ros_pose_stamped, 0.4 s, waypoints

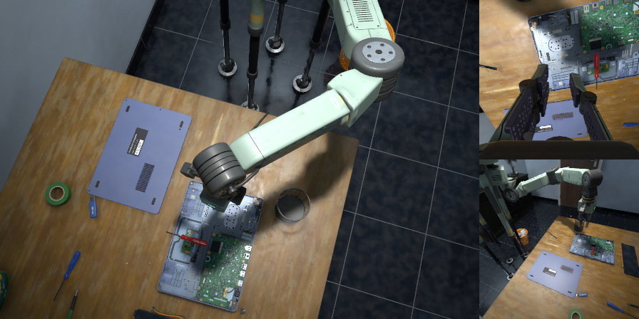R 588 -501 183, 2 -2 -100, 58 -81 3, 28. Camera 737 -540 1067, -23 12 -97, 47 88 0
pose: {position: {x: 0.5879, y: -0.5009, z: 0.1832}, orientation: {x: 0.952, y: 0.304, z: 0.004, w: 0.013}}
gripper: {position: 0.0282}

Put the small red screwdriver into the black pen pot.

pose: {position: {x: 0.6197, y: -0.5961, z: 0.1143}, orientation: {x: 0.924, y: 0.382, z: 0.012, w: 0.022}}
